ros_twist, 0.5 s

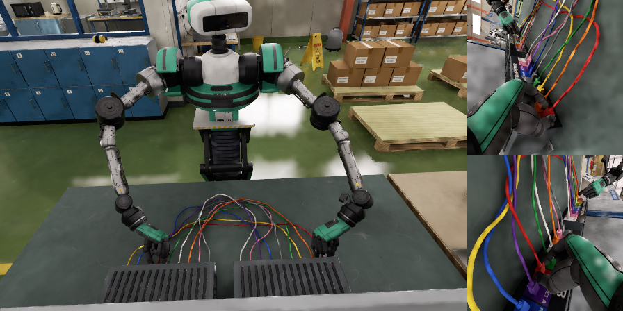R 624 -218 46, 71 0 -70, -9 99 -10, 6, tips 17 32 124, 15 61 125, 7 45 63, -10 42 56, -22 41 51. L 624 313 48, 50 -3 -86, 5 100 -1, 5, tips 19 -34 124, 17 -63 125, 6 -45 63, -10 -43 56, -22 -42 51. Base. Camera 1079 38 795, -81 0 -59, 2 100 -3

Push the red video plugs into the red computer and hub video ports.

right_twist: {linear: {x: 0.000, y: 0.000, z: 0.000}, angular: {x: 0.00, y: 0.00, z: 0.00}}
right_gripper: {position: 0.000}
right_thumb: {thumb_x: 0.000, thumb_y: 0.000, thumb_z: 0.000}
right_index: {index_x: 0.000, index_y: 0.000, index_z: 0.000}
right_middle: {middle_x: 0.000, middle_y: 0.000, middle_z: 0.000}
right_ring: {ring_x: 0.000, ring_y: 0.000, ring_z: 0.000}
right_little: {little_x: 0.000, little_y: 0.000, little_z: 0.000}
left_twist: {linear: {x: 0.000, y: 0.000, z: 0.000}, angular: {x: 0.00, y: 0.00, z: 0.00}}
left_gripper: {position: 0.000}
left_thumb: {thumb_x: 0.000, thumb_y: 0.000, thumb_z: 0.000}
left_index: {index_x: 0.000, index_y: 0.000, index_z: 0.000}
left_middle: {middle_x: 0.000, middle_y: 0.000, middle_z: 0.000}
left_ring: {ring_x: 0.000, ring_y: 0.000, ring_z: 0.000}
left_little: {little_x: 0.000, little_y: 0.000, little_z: 0.000}
cmd_vel: {linear: {x: 0.000, y: 0.000}, angular: {z: 0.000}}
